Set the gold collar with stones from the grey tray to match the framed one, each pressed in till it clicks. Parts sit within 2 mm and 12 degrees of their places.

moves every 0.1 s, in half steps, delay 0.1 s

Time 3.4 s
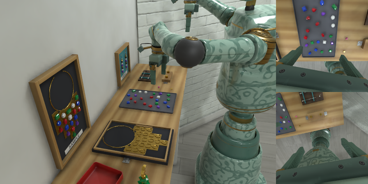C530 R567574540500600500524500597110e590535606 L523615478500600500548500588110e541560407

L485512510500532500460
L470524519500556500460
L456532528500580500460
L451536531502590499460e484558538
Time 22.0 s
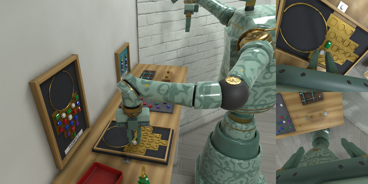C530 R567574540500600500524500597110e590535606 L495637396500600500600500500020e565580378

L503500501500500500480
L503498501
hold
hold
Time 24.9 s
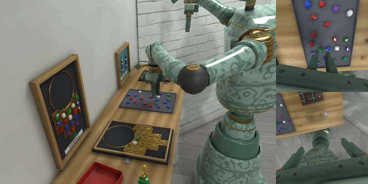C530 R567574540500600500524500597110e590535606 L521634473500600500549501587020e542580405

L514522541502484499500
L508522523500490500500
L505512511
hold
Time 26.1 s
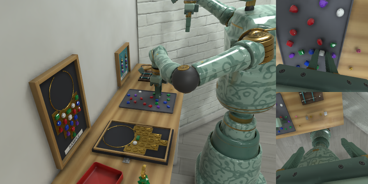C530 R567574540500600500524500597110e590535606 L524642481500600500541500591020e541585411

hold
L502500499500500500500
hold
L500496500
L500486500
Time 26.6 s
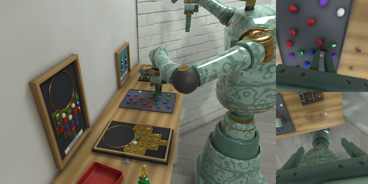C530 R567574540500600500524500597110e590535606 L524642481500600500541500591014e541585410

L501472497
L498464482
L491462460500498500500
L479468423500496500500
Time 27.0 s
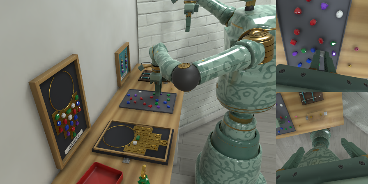C530 R567574540500600500524500597110e590535606 L523636478500600500541500591014e542580406

L474476391500494500500
L471486376499492498500
L470494375499492498500
L470498375498492501500
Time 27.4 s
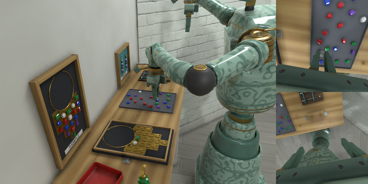C530 R567574539500600500524500597110e590535606 L517632455500600501536499593014e553577388

L471500376498492501500
L470500375497494499500
L471500376497494499500
L472502385498492501500
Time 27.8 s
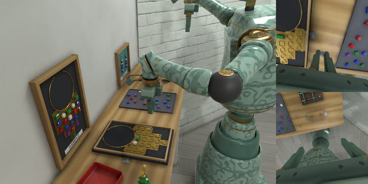C530 R567574540500600500524500597110e590535606 L510632427501600500531499595014e565575377

L475506397498494501500
L480512416500496500500
L484514434500496500500
L490516454
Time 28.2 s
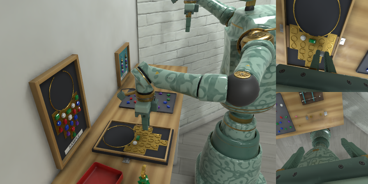C530 R567574539500600500524500597110e590535606 L505634406501600501527499596014e570575374

L494514473498498501500
L498508489
hold
hold
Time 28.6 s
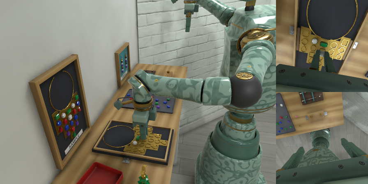C530 R567574540500600500524500597110e590535606 L504637401500600500526500597014e571576373

L501508502
L501516502
L500514500
L500508500
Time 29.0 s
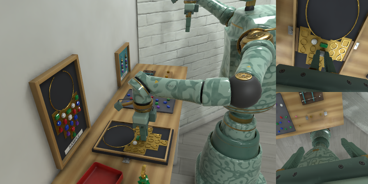C530 R567574540500600500524500597110e590535606 L504639401500600500526500597014e571576374

L503504501
L503504501500500500510
L502504499500500500506
L500502500
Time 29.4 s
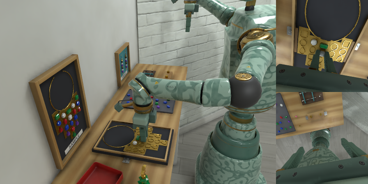C530 R568574540500600500524500597110e590535606 L504640401500600500526500597020e571576374

hold
L500500500
L500490500
L500482500
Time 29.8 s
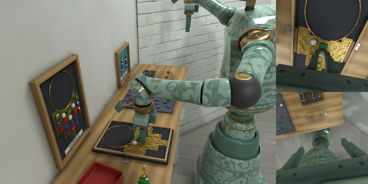C530 R567574540500600500524500597110e590535606 L504639401500600500526500597020e571576374

L502484499
hold
hold
L500500500500500500480
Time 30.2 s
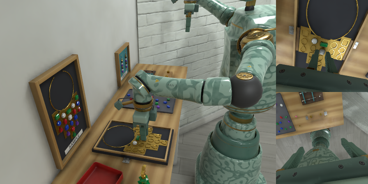C530 R567574540500600500524500597110e590535606 L504637401500600500526500597020e571576373

hold
hold
hold
L501500502
L501510502
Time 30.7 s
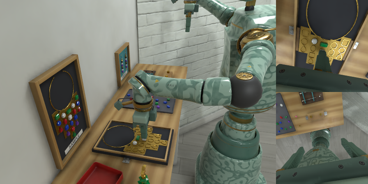C530 R567574540500600500524500597110e590535606 L504637401500600500526500597000e571576373

L500520500
L502524499
L502530499
L502530499
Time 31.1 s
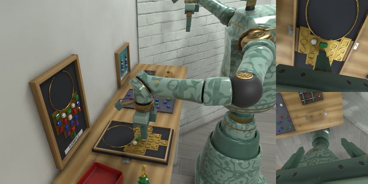C530 R568574540500600500524500597110e590535606 L504638401499600500526500597000e571576374

hold
hold
L502506499
L502484503501502497500
L508474516502506499500
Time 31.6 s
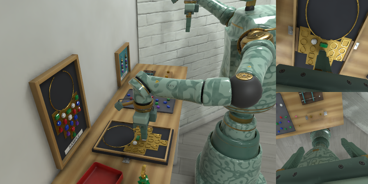C530 R567574539501600500524500597110e590535606 L504636402500600500527500596000e571576373

L520470535500510500519
L536478567500520500500
L548486595500530500500
L555492605500534500500
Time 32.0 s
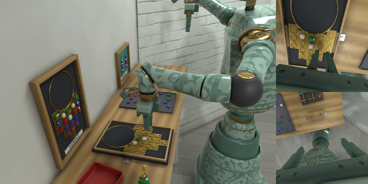C530 R567574540500600500524500597110e590535606 L512632418500600500543500590019e571575374

L556496607502536499500
L557498608502536499500
L554502608502534499500e458506531
L551506603502532499500
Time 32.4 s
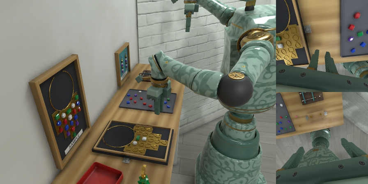C530 R568574539500600500524500597110e590535606 L523632438500600500563500578019e564577378

L547512593502530499500
L541518576500524500500
L532522558500518500500
L520524539502512499500
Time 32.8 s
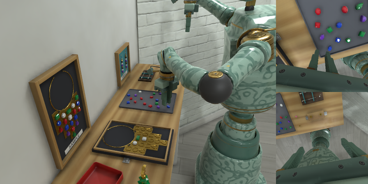C530 R567574540500600500524500597110e590535606 L532637456500600500577501564019e555580387

L512522523502508499500
L506514510
hold
hold
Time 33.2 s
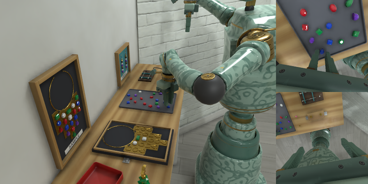C530 R567574540500600500524500597110e590535606 L533639458500600500579500562019e554582389

hold
L503512501500498500500
L503524501500496500500
L502518499
L500506500500500500487
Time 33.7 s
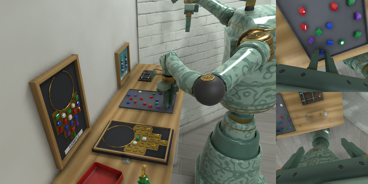C530 R567574540500600500524500597110e590535606 L534642459500600500578500563019e554584389

L500500500
hold
hold
L502496499
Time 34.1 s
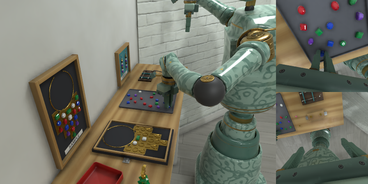C530 R567574540500600500524500597110e590535606 L533643458500600500578500563011e554584389

L502484499
L499472498500498500500
L495466484500494500500
L487464465500490500500
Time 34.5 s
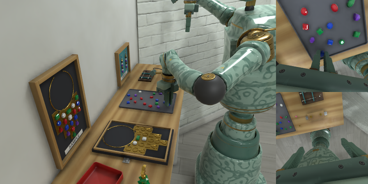C530 R567574540500600500524500597110e590535606 L533637456500600500576500565011e555581387

L473466432500480500500
L462474403500470500500
L456484390500468500500
L457494388497468499500
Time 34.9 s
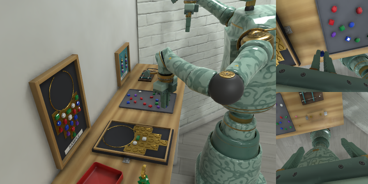C530 R568574539500600500524500597110e590535606 L524632435500600501560499580011e566576377

L458500389497466499500
L457500392498466501500
L459504398498468501500
L463510405498472501500
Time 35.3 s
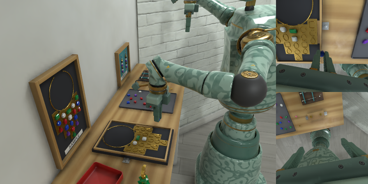C530 R568574539500600500524500597110e590535606 L515633412501600501538499592011e574574371

L471512424498478501500
L477514441498482501500
L484516460498488501500
L490514478498494501500
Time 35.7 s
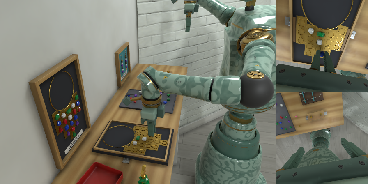C530 R567574540500600500524500597110e590535606 L510636401500600500528499596011e576574370

L496508490
L501502497500498500500
hold
L501500502
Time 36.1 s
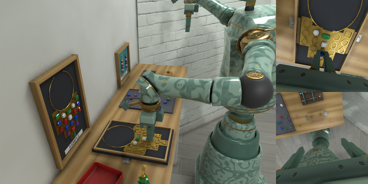C530 R567574540500600500524500597110e590535606 L510637399500600500526500597011e576574370

hold
hold
L500506500500502500500
L500514500
L500514500
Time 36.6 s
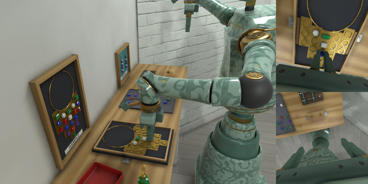C530 R567574540500600500524500597110e590535606 L510638399500600500527500596011e576575371

L501510502
hold
L501502502500502500510
L501502502500502500507
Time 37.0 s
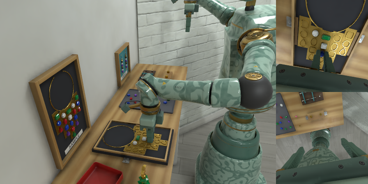C530 R568574540500600500524500597110e590535606 L510640399500600500528500596021e576575371

L500500500
L501490497
L502482499
L500486500
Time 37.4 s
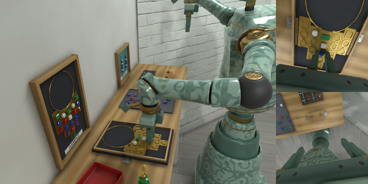C530 R567574539500600500524500597110e590535606 L510638399500600500528500596018e576574371

L500492500
hold
hold
L501500502500500500482
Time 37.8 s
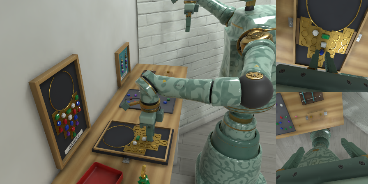C530 R567574540500600500524500597110e590535606 L510637399500600500528500596018e576574371

hold
hold
hold
L502500499
L502510499
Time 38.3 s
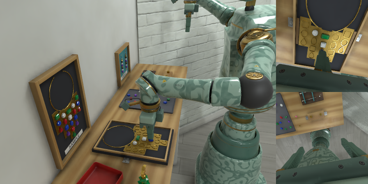C530 R567574540500600500524500597110e590535606 L510637400500600500528500596000e576574371

L502520499
L500524500
L500530500
L502530499
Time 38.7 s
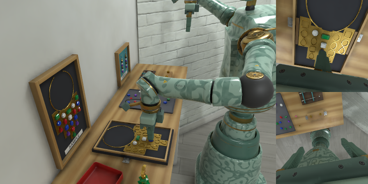C530 R568574540500600500524500597110e590535606 L510638400499600500527500596000e576575371

hold
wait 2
L502506499
L501484502
L499472517
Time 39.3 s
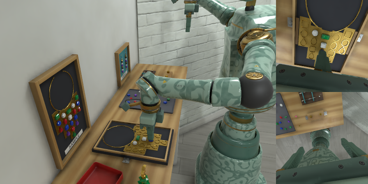C530 R567574539501600500524500597110e590535606 L509637400500600500528500596000e576575371

L500470540500502500522
L498480579500506500500
L493488611500508500500e449506532
L491492624500510500500e439504541
